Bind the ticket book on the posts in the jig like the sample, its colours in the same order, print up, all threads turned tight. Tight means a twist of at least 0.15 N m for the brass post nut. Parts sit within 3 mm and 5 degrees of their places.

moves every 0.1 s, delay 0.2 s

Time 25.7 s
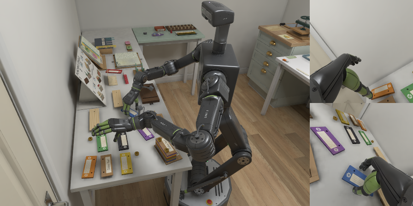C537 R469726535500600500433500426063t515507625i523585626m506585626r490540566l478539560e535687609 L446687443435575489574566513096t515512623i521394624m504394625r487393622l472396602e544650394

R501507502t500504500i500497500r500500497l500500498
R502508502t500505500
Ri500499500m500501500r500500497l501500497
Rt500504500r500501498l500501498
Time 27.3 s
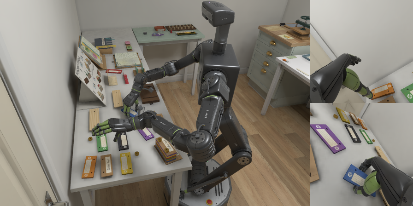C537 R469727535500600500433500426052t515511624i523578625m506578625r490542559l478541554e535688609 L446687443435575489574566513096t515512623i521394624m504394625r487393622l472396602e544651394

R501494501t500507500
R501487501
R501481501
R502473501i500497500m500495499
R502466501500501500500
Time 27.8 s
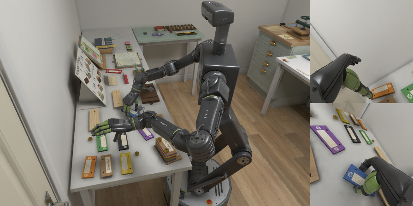C537 R468724535500600500433500426051t515512625i523578625m506578625r490542559l478541554e534687609 L446687443435575489574566513096t515512623i521394624m504394625r487393622l472396602e544650394

R505461499500503500500
R509461497500506500500
R515469492500510501500
R521481489500514500500
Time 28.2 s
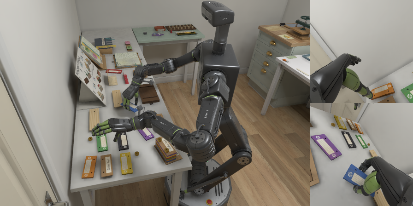C537 R469712535500600500432500427051t515512625i524578625m506577625r490542559l478541554e532683610 L446687443435575489574566513096t515512623i521394624m504394625r487393622l472396602e544650394

R525491487500517500500
R525496486500517500500
R524499486500517500500
R524500487500517500500
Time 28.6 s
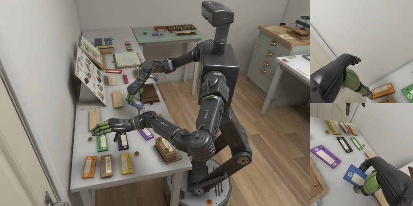C537 R477703530500600500419500442051t515512625i524578625m506577625r490542559l478541554e530683607 L446687443435575489574566513096t515512623i521394624m504394625r487393622l472396602e544650394

R523500487499517500500e498507481
R523500487499516500500e495502483
R519500490500513500500e491496487
R515500493500510500500e490492491
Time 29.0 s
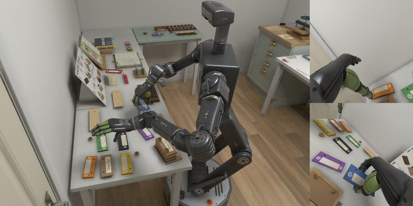C537 R487703524499600500406499465051t515512625i524578625m506577625r490542559l478541554e530688600 L446687443435575489574566513096t515512623i521394624m504394625r487393622l472396602e544651394

R509499497500506499500
hold
R501499501
hold
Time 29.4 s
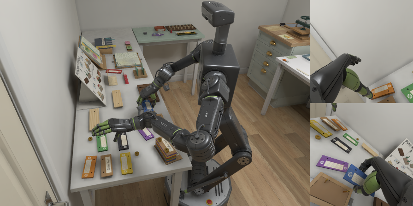C537 R493703520499600500402499480051t515512625i524578625m506577625r490542559l478541554e527686596 L446687443435575489574566513096t515512623i521394624m504394625r487393622l472396602e544651394

hold
R509500495500499501500e496495497
R518500489501499501500e491490494
R527500484501499502500e487487487
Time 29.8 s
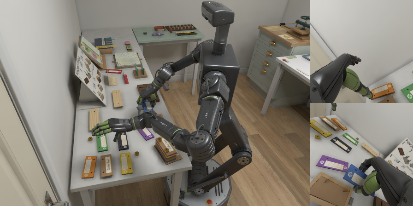C537 R493703520500600500402500480051t515512625i524578625m506577625r490542559l478541554e527686595 L446687443435575489574566513096t515512623i521394624m504394625r487393622l472396602e544651394

R533501480502499502500e489492479
R532504481502499502500e495500475
R527506484e500505478
R516507491
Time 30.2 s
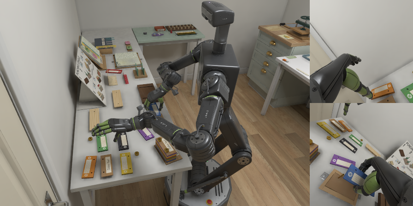C537 R505704512497600502402497478051t515512625i524578625m506577625r490542559l478541554e523682590 L446687443435575489574566513096t515512623i521394624m504394625r487393622l472396602e544651394

R506506498
hold
R501501501500499500500
hold
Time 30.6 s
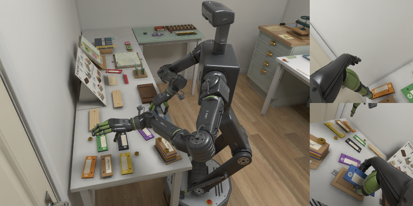C537 R510707508496600503403497478051t515512625i524578625m506577625r490542559l478541554e523684585 L446687443435575489574566513096t515512623i521394624m504394625r487393622l472396602e544651394

hold
hold
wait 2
R500500501500502500500
R500501501t501506500
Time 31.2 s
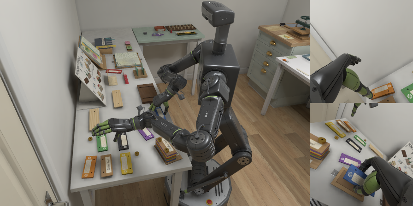C537 R510708508496600503403497477051t515512625i524578625m506577625r490542559l478541554e523684585 L446687443435575489574566513096t515512623i521394624m504394625r487393622l472396602e544651394

R501502501
R502502501
R502502501
R501503501
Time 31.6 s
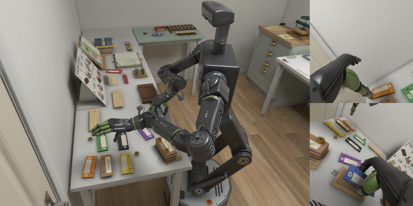C537 R510709508496600503402497479051t516512625i524577625m506577625r490542559l478541554e524685585 L446687443435575489574566513096t515512623i521394624m504394625r487393622l472396602e544651394

R501503501
R501503501
R501502501
hold
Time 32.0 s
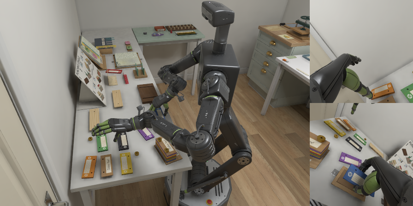C537 R510710508496600503402497479051t516512625i524577625m506577625r490542559l478541554e524685585 L446687443435575489574566513096t515512623i521394624m504394625r487393622l472396602e544651394

hold
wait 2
R502501501500500503500
R503503501500499505500
R503505502500499504500
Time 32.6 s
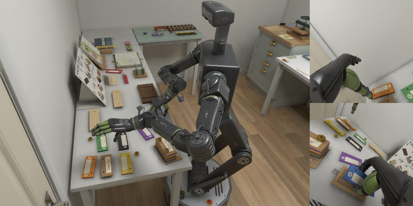C537 R510711508496600503402497479051t516512625i524577625m506577625r490542559l478541554e524685585 L446687443435575489574566513096t515512623i521394624m504394625r487393622l472396602e544651394

R501504502
R501503500
R501501499t499507499i500498500
R502500499500500499500
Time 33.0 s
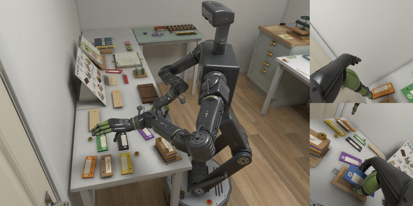C537 R510713509491600503403492478051t516512625i524577625m506577625r490542559l478541554e525686586 L446687443435575489574566513096t515512623i521394624m504394625r487393622l472396602e544651394

hold
R500500501501500496500
R499501501502500494500
R499506501501500496500
